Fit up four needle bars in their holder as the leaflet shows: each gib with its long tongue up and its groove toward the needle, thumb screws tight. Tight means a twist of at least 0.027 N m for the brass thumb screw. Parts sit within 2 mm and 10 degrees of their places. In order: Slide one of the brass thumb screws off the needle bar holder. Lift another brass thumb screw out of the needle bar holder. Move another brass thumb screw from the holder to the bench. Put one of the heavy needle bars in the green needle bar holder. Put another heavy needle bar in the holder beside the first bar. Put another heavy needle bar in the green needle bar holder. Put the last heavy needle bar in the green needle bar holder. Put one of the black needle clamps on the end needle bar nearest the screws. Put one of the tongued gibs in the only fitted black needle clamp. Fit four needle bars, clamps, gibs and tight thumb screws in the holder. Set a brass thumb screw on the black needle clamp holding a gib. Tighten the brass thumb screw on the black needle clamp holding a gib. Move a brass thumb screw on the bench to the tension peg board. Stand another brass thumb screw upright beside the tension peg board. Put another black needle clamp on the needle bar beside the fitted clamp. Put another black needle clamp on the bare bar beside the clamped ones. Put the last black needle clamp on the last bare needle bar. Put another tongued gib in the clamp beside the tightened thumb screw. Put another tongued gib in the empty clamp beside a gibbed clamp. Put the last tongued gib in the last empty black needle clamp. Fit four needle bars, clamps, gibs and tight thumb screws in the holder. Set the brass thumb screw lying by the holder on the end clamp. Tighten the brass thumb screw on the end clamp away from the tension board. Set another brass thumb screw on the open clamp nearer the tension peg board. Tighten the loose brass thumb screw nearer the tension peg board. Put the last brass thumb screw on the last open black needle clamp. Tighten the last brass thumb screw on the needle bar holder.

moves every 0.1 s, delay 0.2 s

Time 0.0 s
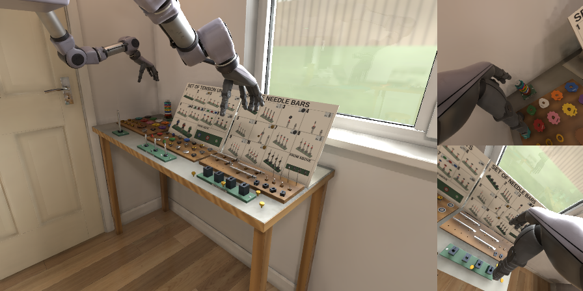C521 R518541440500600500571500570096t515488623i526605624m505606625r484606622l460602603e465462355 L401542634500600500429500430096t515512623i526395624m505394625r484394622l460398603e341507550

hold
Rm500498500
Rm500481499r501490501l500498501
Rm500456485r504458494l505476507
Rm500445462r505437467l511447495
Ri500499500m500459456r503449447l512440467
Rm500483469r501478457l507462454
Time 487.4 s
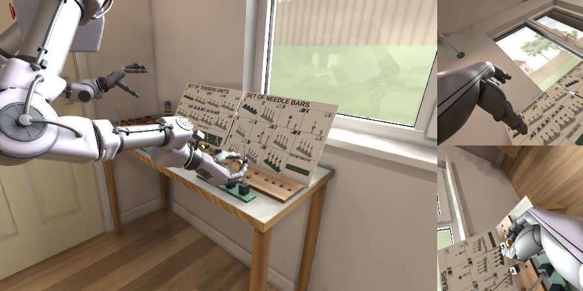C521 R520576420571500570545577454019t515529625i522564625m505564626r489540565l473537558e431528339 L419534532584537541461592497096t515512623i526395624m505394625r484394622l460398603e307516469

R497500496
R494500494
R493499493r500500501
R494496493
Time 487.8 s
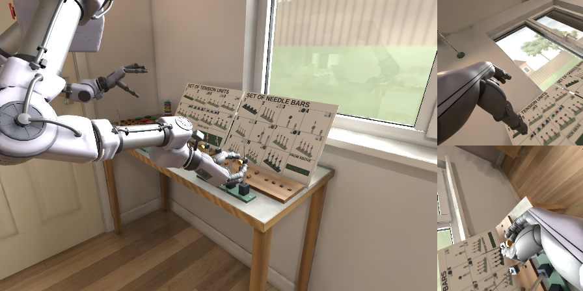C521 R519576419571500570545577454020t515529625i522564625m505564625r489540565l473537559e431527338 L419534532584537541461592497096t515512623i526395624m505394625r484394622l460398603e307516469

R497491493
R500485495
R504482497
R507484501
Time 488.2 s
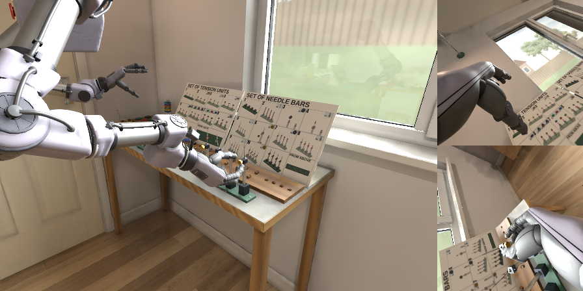C521 R517575417571500570545577454020t515529625i522564625m505564625r489540566l473537559e431523334 L419534532584537541461592497096t515512623i526395624m505394625r484394622l460398603e307516469

R508487505
R507492506
R506495506
hold
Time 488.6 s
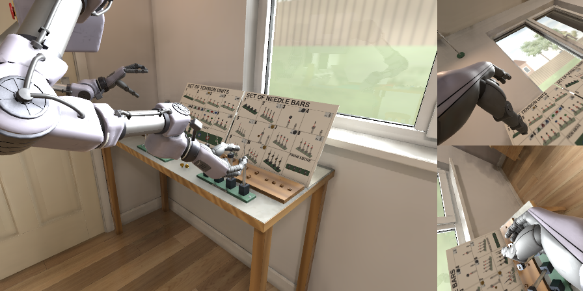C521 R519568417571500570545577454020t515529625i522564625m505564625r489540566l473537559e438519331 L419534532584537541461592497096t515512623i526395624m505394625r484394622l460398603e307516469

hold
hold
R501501501
R502501501
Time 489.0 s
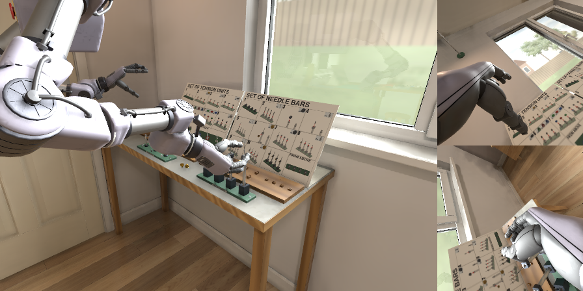C521 R521567418571500570545577454020t515529625i522564625m505564625r489540566l473537559e439520331 L419534532584537541461592497096t515512623i526395624m505394625r484394622l460398603e307516469

R503501502
R504501502
R504502502
R504502502
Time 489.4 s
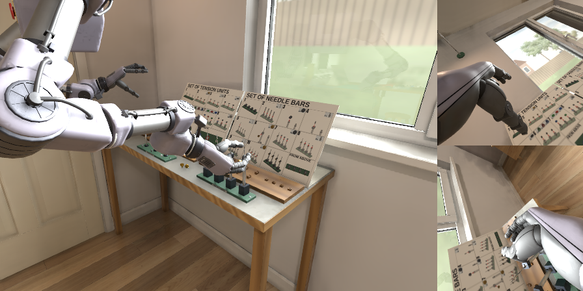C521 R522567419571500570545577454020t515529625i522564625m505564625r489540566l473537559e439521332 L419534532584537541461592497096t515512623i526395624m505394625r484394622l460398603e307516469

R503501502
R503500502
R502500502
R502500502
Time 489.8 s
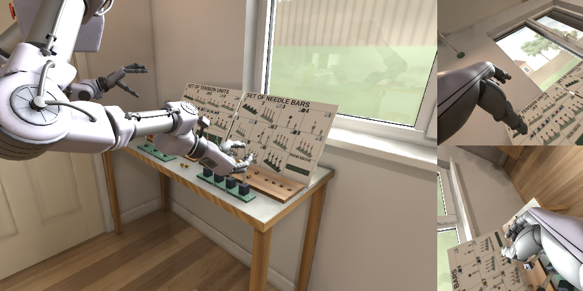C521 R523568420571500570545577454020t515529625i522564625m505564625r489540566l473537559e440522333 L419534532584537541461592497096t515512623i526395624m505394625r484394622l460398603e307516469

hold
R501500501
hold
hold
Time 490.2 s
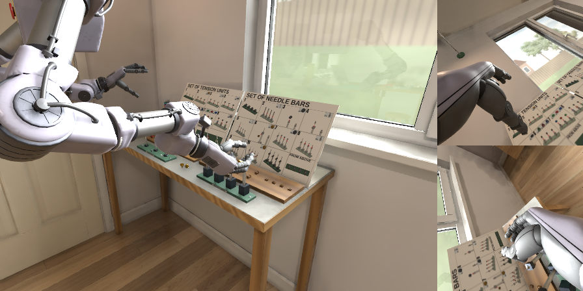C521 R524568420571500570545577454020t515529625i522564625m505564625r489540566l473537559e440523334 L419534532584537541461592497096t515512623i526395624m505394625r484394622l460398603e307516469

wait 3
R499500499
R498500498
R497500497
R496500496
R493500493
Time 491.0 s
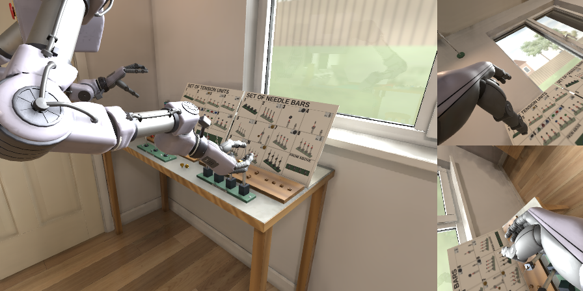C521 R524568420571500570545577454020t515529625i522564625m505564625r489540566l473537559e440523334 L419534532584537541461592497096t515512623i526395624m505394625r484394622l460398603e307516469

R490500490
R490500490
R493500492
R496500496
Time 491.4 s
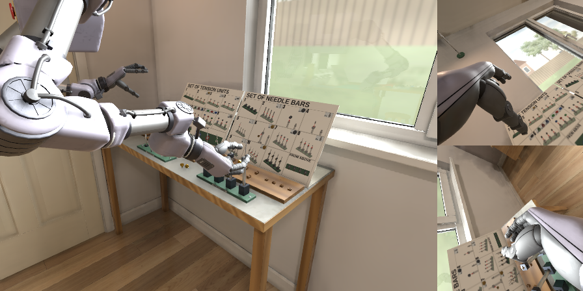C521 R520568417571500570545577454020t515529625i522564625m505564625r489540566l473537559e439520331 L419534532584537541461592497096t515512623i526395624m505394625r484394622l460398603e307516469

hold
hold
hold
R496500495
R490500490
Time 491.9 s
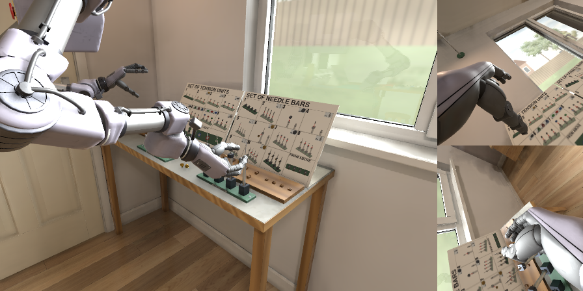C521 R519568415571500570545577454020t515529625i522564625m505564625r489540566l473537559e439517329 L419534532584537541461592497096t515512623i526395624m505394625r484394622l460398603e307516469

R485500485
R484500483
R485500485
R488500487
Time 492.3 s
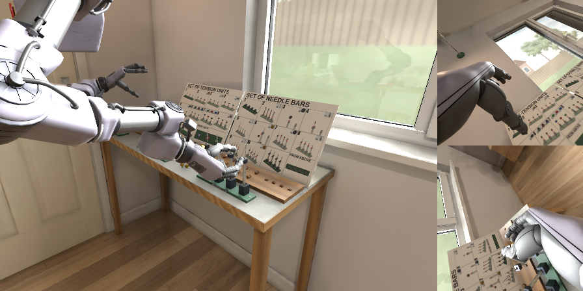C521 R515568411571500570545577454020t515529625i522564625m505564625r489540566l473537559e437513326 L419534532584537541461592497096t515512623i526395624m505394625r484394622l460398603e307516469

R493500493
hold
R500500500
hold
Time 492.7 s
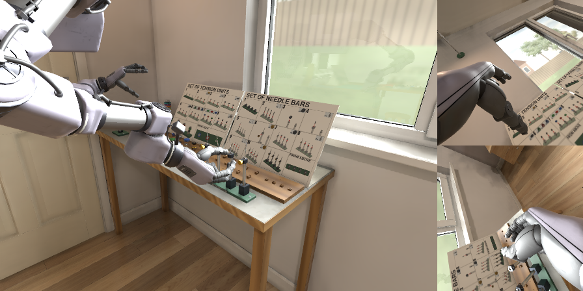C521 R510568406571500570545577454020t515529625i522564625m505564625r489540566l473537559e436508323 L419534532584537541461592497096t515512623i526395624m505394625r484394622l460398603e307516470

hold
B499508500
B498523500
B496539501
B494550501
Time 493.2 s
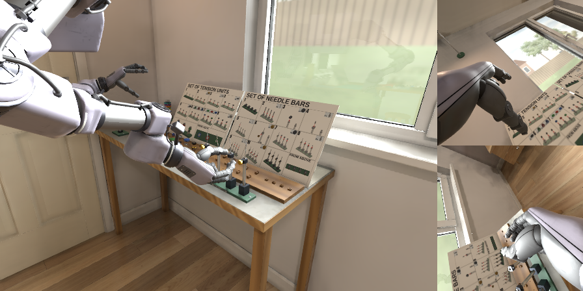C521 R510567406571500570545576454020t515529625i522564625m505564625r489540566l473537559e435508324 L419534532584537541461592497096t515512623i526395624m505394625r484394622l460398603e306516470

B494557500
B494555500
B495548500
B496536500
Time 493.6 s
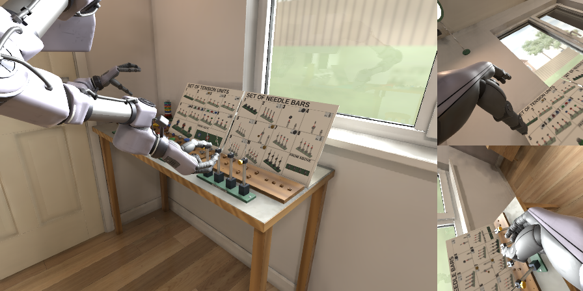C521 R497568422571500571545577454020t515529625i522564625m505564625r489540566l473537559e423508338 L406534547583537541461592497096t515512623i526395624m505394625r484394622l460398603e293516484

B498520500
hold
hold
hold
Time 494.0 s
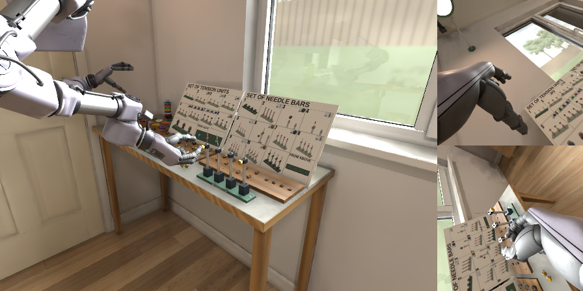C521 R486568434571500570545577455020t515529625i522564625m505564625r489540566l473537559e412508350 L395534560583537541461592497096t515512623i526395624m505394625r484394622l460398603e283516497

hold
hold
hold
R499498504499497498500t500499500i500502500m500502500
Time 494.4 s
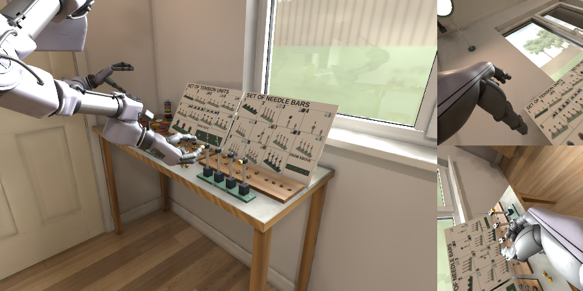C521 R487568434571500570545577454020t515529625i522564625m505564625r489540566l473537559e413508350 L396534559583537541461592497096t515512623i526395624m505394625r484394622l460398603e283516496

R498496510497492494500
R495494518495486489500
R493492525492481485500
R491490530490477482500
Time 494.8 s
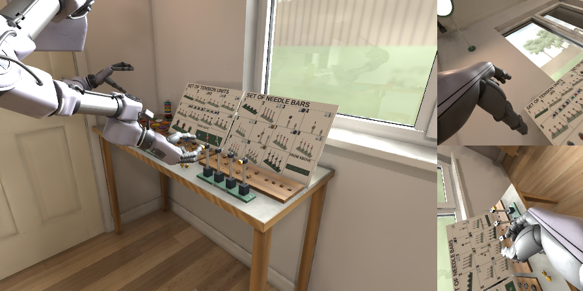C521 R486567436567499574550574455022t515528625i522565625m505565625r489540566l473537559e412508351 L396534559583537541461592497096t515512623i526395624m505394625r484394622l460398603e283516496

R489489533489475480500
R487491532488475479500
R485494530488476478500
R484496529487476477500
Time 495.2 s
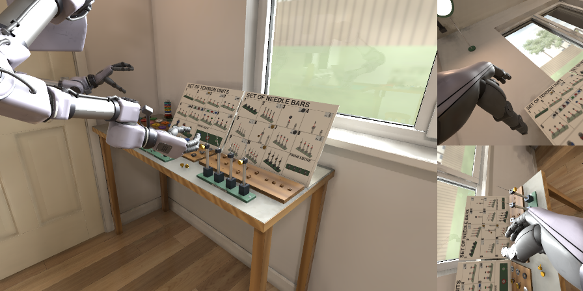C521 R482563449541497591578553467023t515528625i522566625m505566625r489540566l473537559e406512353 L395534559583537541461592497096t515512623i526395624m505394625r484394622l460398603e283516496

R483498528487477478500
R483501526486478477500
R483504524485479477500e497513511
R482507522484479476500
